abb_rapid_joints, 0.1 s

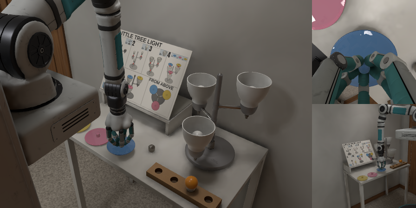R joints -15 69 109 -2 2 112, 447 102 52, 0 0 -100, -9 -100 0, 13, tips 0 -14 147, 14 -5 147, 9 12 147, -9 11 147, -13 -4 147. Torso joints 870. Base. Camera -235 -526 845, 69 46 -55, 56 -83 0
MoveAbsJ [-14.7,69.1,108.7,-2.5,2.1,112.1], vmax, fine, tool0;
g_MoveTo 12.7;
Set_thumb [0.0,-14.0,146.8];
Set_index [13.7,-4.5,146.9];
Set_middle [8.6,11.9,147.2];
Set_ring [-8.8,11.4,146.7];
Set_little [-13.3,-4.4,146.6];
Set_torso [870.4];
Set_base [0.0,0.0,0.0];

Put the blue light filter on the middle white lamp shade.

MoveAbsJ [-12.7,62.5,113.0,-1.6,4.4,111.5], vmax, fine, tool0;
g_MoveTo 0.0;
Set_thumb [0.0,-5.8,141.8];
Set_index [2.1,-0.6,139.5];
Set_middle [0.5,0.5,139.1];
Set_ring [-1.4,1.5,139.2];
Set_little [-1.4,-0.6,139.2];
Set_base [0.0,-0.1,0.0];
